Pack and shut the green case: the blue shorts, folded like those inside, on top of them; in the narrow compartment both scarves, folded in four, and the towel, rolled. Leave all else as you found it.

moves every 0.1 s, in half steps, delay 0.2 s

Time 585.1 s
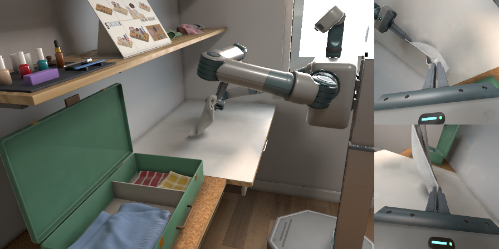C522 R515664679445527421416478550003e632628709 L534619622464591519540533415006e519557534

R516504491507498505500 L571564479491504487500
R516504491507498505500 L570568480491504487500e497538527
R513504491507498505500 L565570481491504487500e497542527
R513504491507498505500 L562574484491504487500e497544527
R513504491507498505500 L558574485491504487500
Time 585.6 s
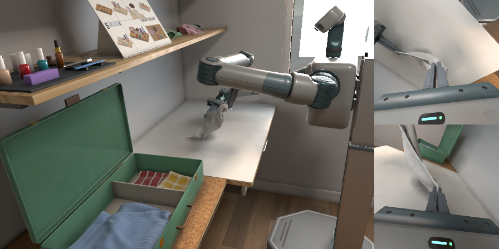C522 R518666679445529421417474549003e636629710 L548631619473595514540525412006e518563539

R513504494507498505500 L554576486491504487500
R512504492507498505500 L548576488492504488500
R512502492505498506500 L546580489492504488500
R513502491505496506500 L543582492492504488500
R512502492505496506500 L543582495494504490500
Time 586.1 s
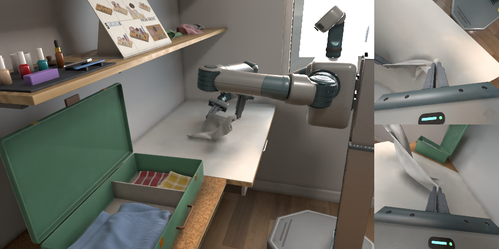C522 R521667678445530422417469546003e639629711 L559646616481598509540516410006e518573545

R512502495505498506500 L538584499494504490500
R510502494505498506500 L536586498494504490500
R510502494505498506500 L531582500494502490500e505562515
R509502495 L526574499495502491500e505554512
R506500495502498506500 L520558502496502493500e504544507
